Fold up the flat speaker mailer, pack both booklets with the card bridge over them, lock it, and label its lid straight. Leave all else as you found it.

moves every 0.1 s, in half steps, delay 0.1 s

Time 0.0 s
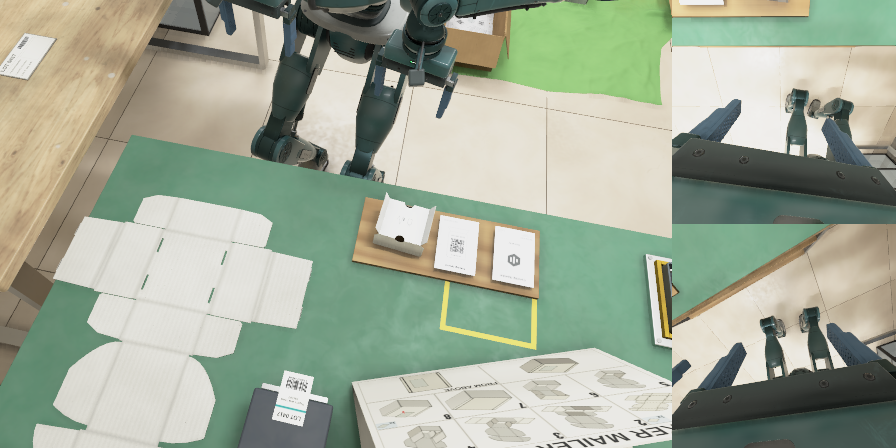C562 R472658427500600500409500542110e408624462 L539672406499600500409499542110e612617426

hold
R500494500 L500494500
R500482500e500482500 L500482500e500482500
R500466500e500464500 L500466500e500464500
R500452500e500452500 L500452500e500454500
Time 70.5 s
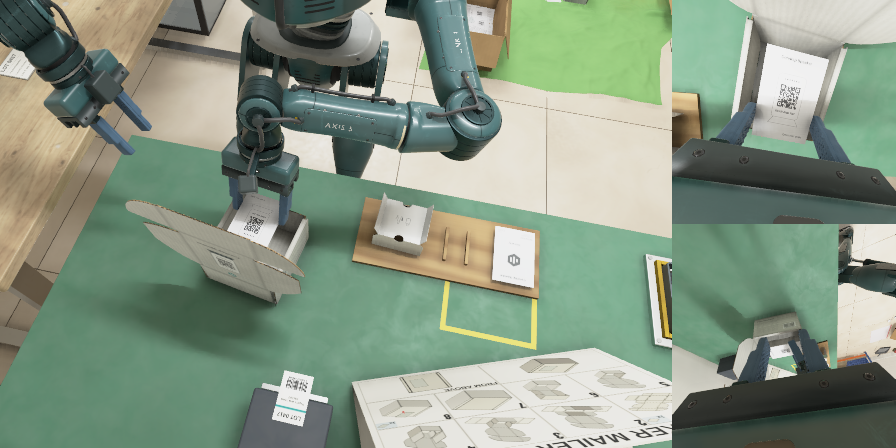C562 R428658370540590485535500594040e364605441 L474683352491597476406500534073e553643368

L500506500
L499534493
L497566483500502500500
L494582480
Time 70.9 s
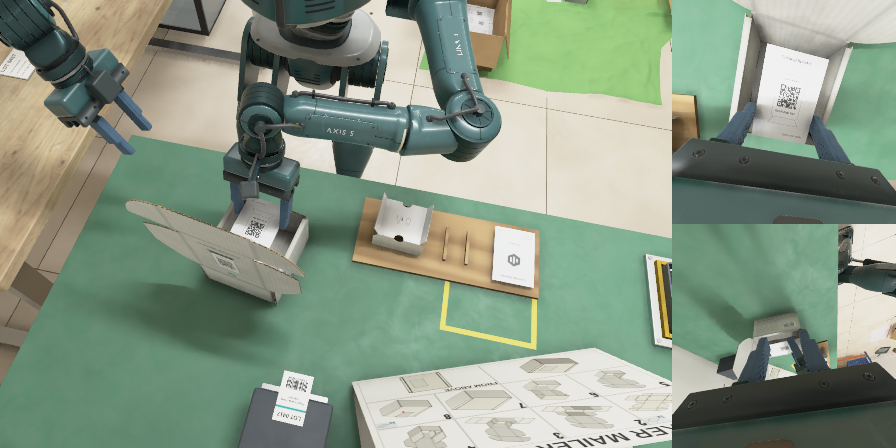C562 R428658370540590485535500594040e364605441 L474690350491597476406500535073e553646368

L496580480500502500500
L497558488
L500536496e501510503
L500524500
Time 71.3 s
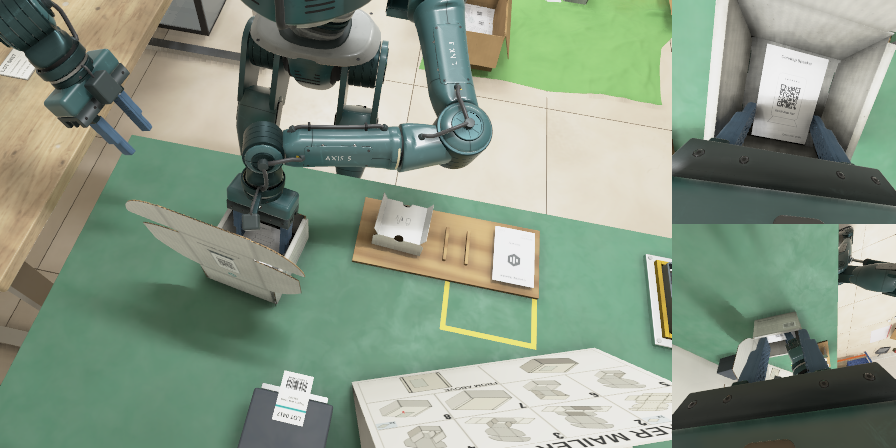C562 R428658370540590485535500594040e364605441 L473702347491597477406500535073e553652370

L500520500498500499514
L500514500500500500508
hold
hold
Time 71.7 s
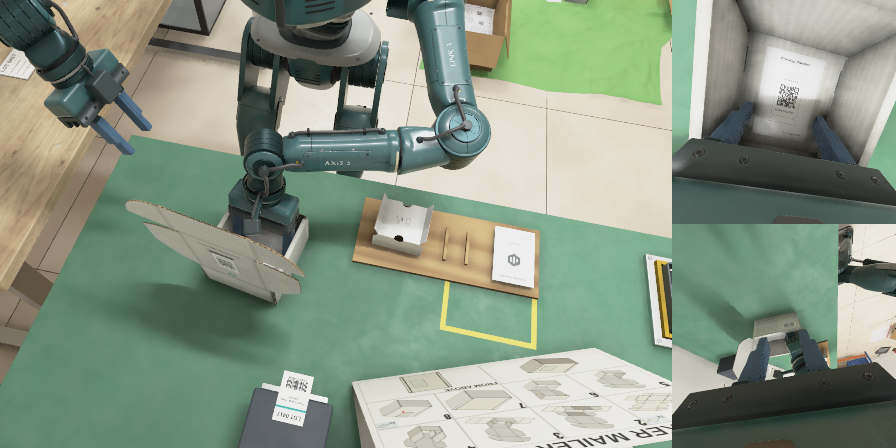C562 R428658370540590485535500594040e364605441 L473706347491597476406500535081e553653370

L499492502
L499454502
L502412501
L502390501
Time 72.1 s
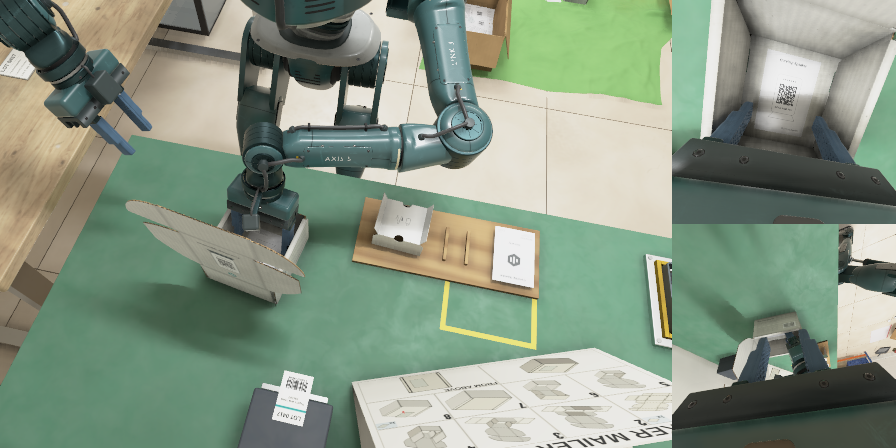C562 R428658370540590485535500594040e364605441 L473700348491597476406500535081e553652370

L511394501500500500513e507446490
L553424489
L605462478
L635492485500498500500
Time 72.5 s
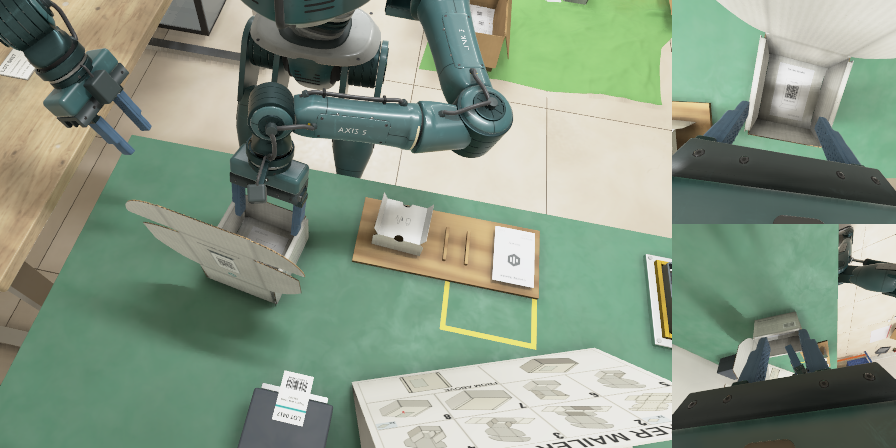C562 R428658370540590485535500594040e364605441 L485680346490597476407500535094e563641370

L638504497500494500500
L640510507501492498500
L639512509501492498500e619488572
L639512509501494498500e614478583
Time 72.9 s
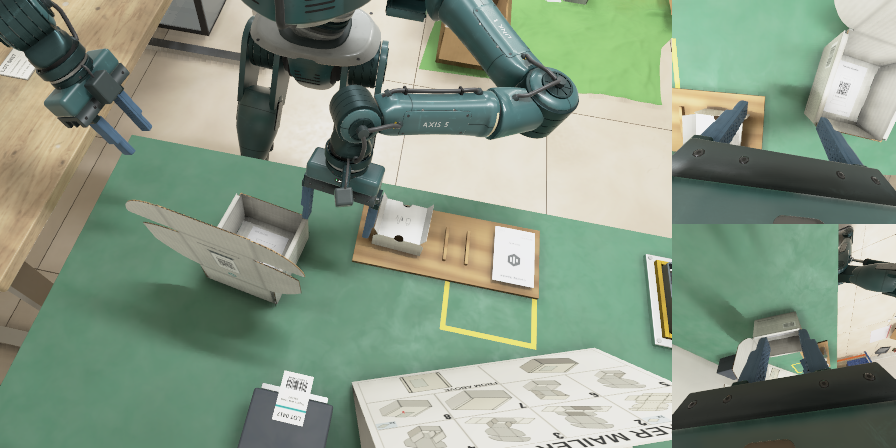C562 R428658370540590485535500594040e364605441 L510681346491597475405500532094e583642378

L639510509501494498500
L641510510501494498500
L639510509500494500500
L637512508500494500500
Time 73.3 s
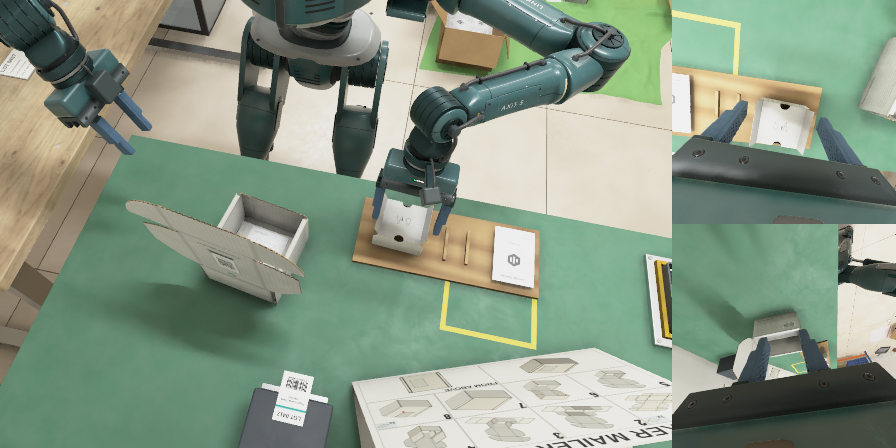C562 R428658370540590485535500594040e364605441 L543684349492597475404500527094e610636404

L639512509501492498500
L637510508501492498500
L640510507501494498500
L640510507501494498500
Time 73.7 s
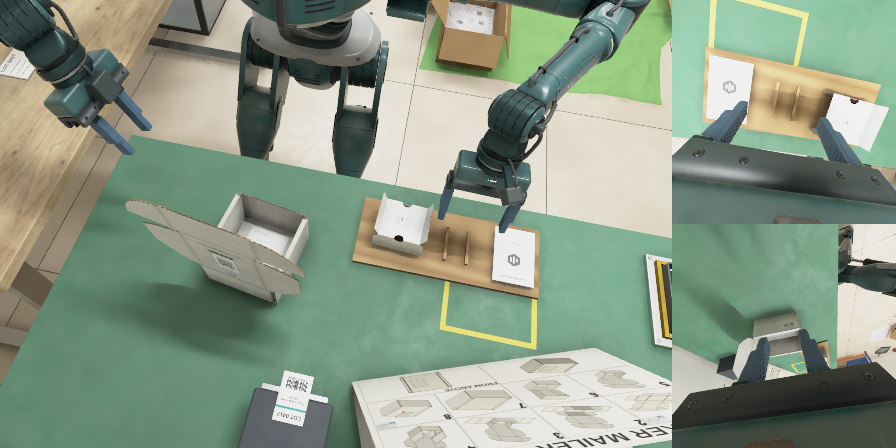C562 R428658370540590485535500594040e364605441 L569686350494597475403500523094e617630421

L631510507500494500500
L581506506500496500500
L530502503
hold
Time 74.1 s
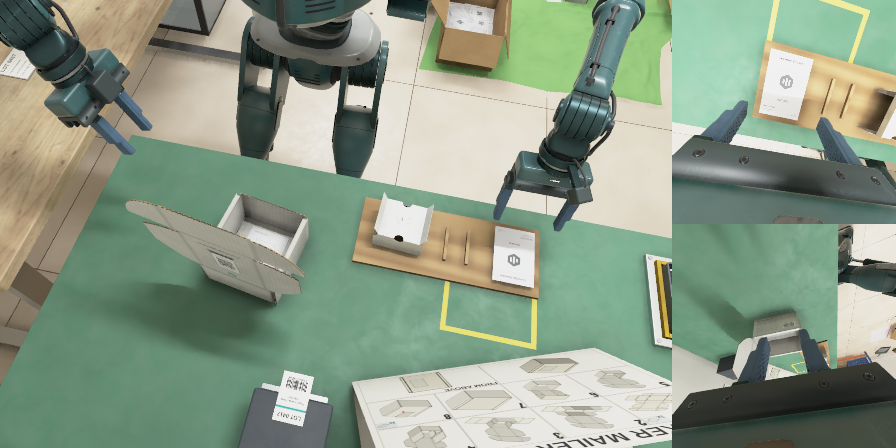C562 R428658370540590485535500594040e364605441 L590688352494597475402499520094e620624435

hold
hold
hold
L499526493
L496550485
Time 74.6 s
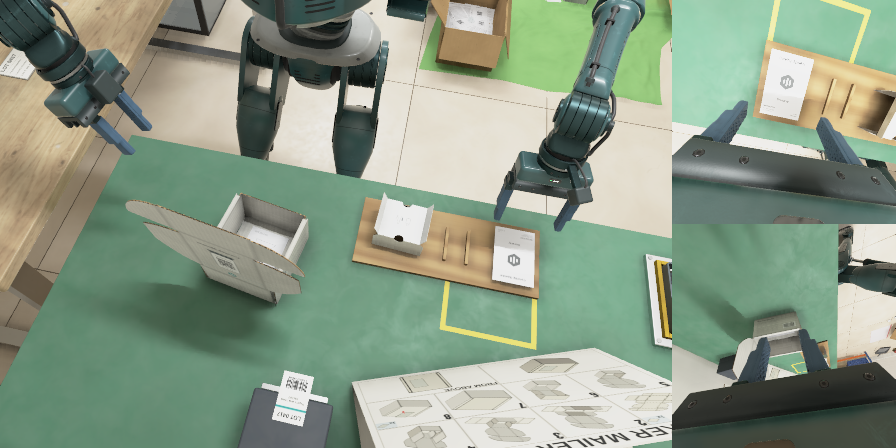C562 R428658370540590485535500594040e364605441 L590688352495597475402500520094e620624435

L495562482
L496560485
R500500500 L498550490
L499536497500500500476
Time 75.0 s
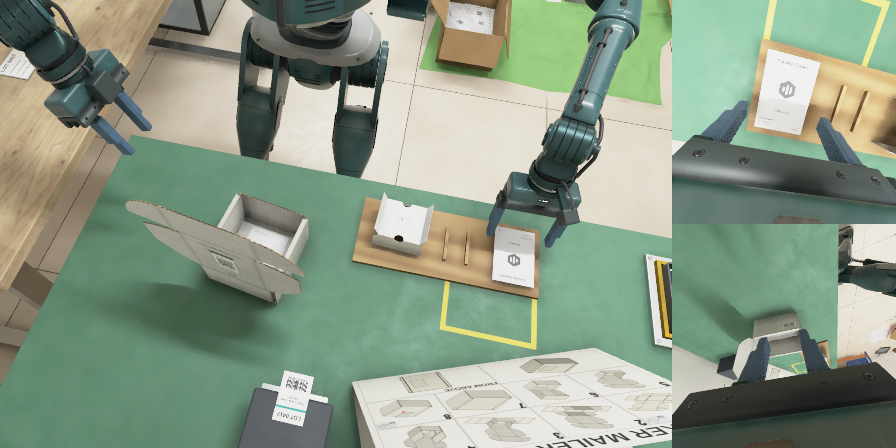C562 R428658370540590485535500594040e364605441 L590699348495597475402500520094e619626429

L500520500
hold
hold
hold
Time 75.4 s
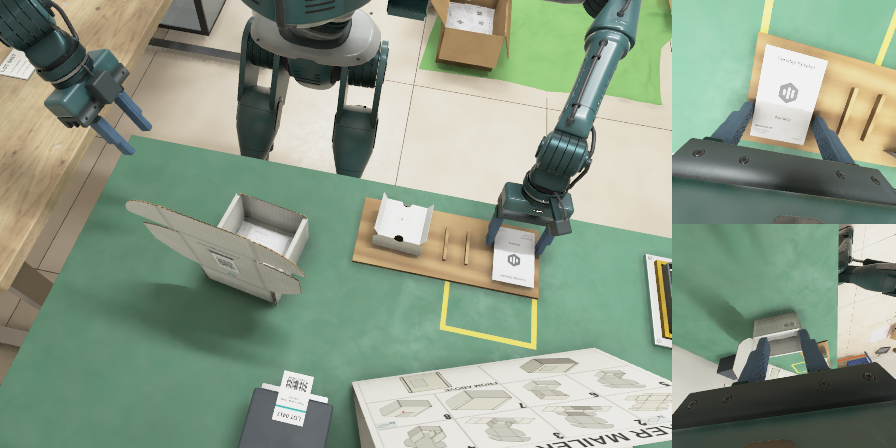C562 R428658370540590485535500594040e364605441 L590704348495597475402500520076e619627428

hold
L500490500
L498448499500504500500
L490404498
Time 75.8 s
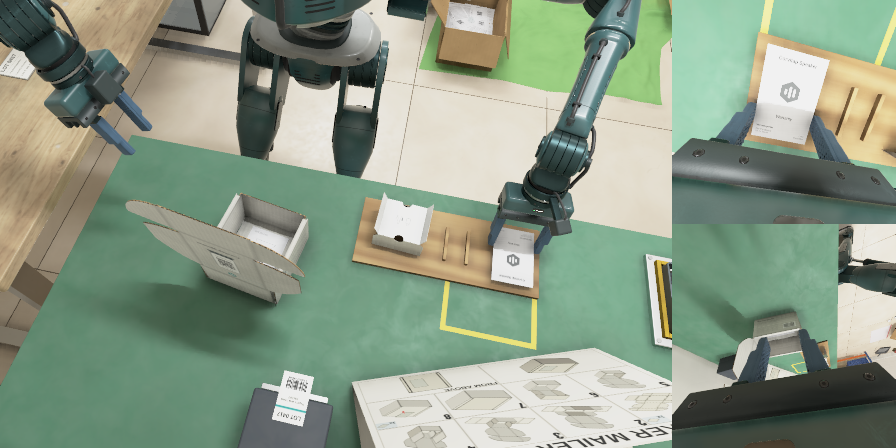C562 R428658370540590485535500594040e364605441 L590704348495597475402500520073e619627428

L459402494500506500500
L421430490500506500500
L392466486500506500500
L378486483500506500500
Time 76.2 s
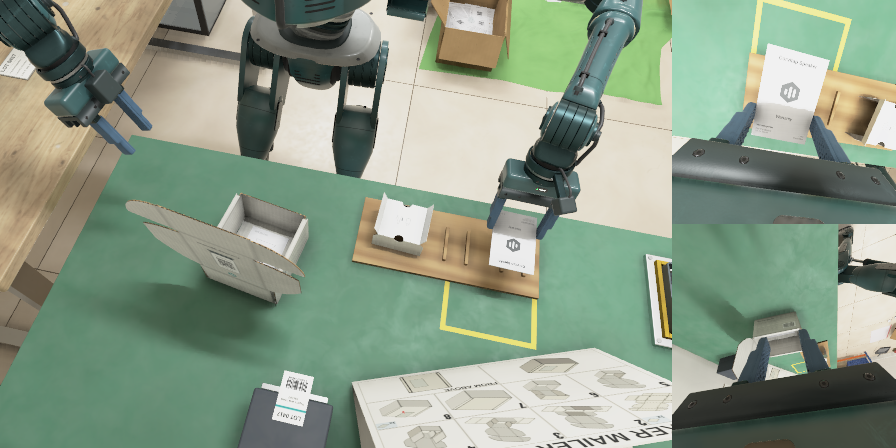C562 R428658370540590485535500594040e364605441 L581686347494597475403500524073e619627427

L374496486500506500500e470534411
L372498485499506502500e458528408
L372498485499506502500
L372500485
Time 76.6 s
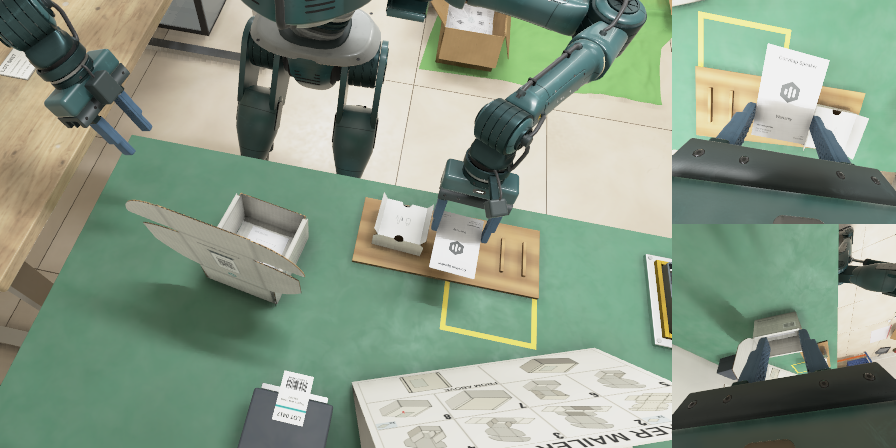C562 R428658370540590485535500594040e364605441 L555684344493597475404500528073e613634410

L375498484500506500500
L375498484500506500500
L374498486499506502500e412516418
L374498491499506502500e407506424
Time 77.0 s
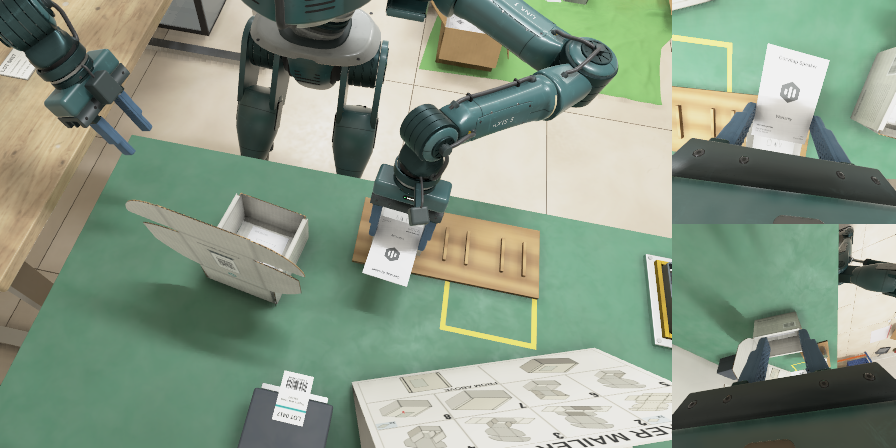C562 R428658370540590485535500594040e364605441 L529683340492597476405500531073e598640390

L375498500
L376498511
L375498522499502502500
L378500532499504502500
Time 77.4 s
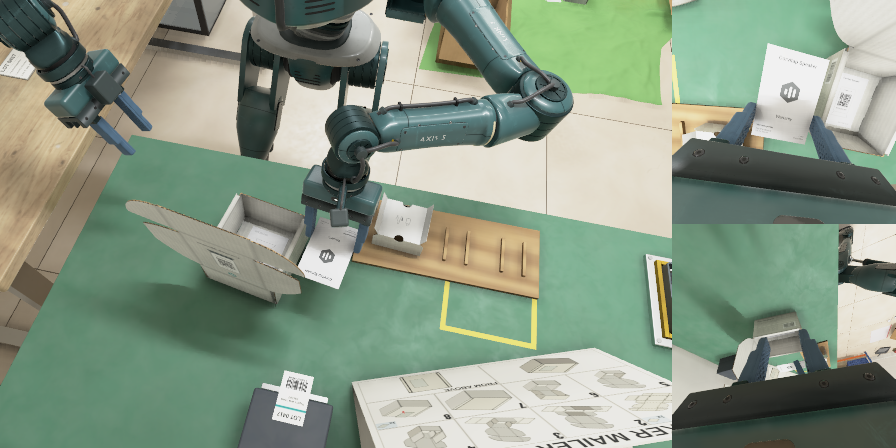C562 R428658370540590485535500594040e364606441 L499683340491597476406500534073e572642373

L379500534
L386500533500502500500
L428498522
L473498510
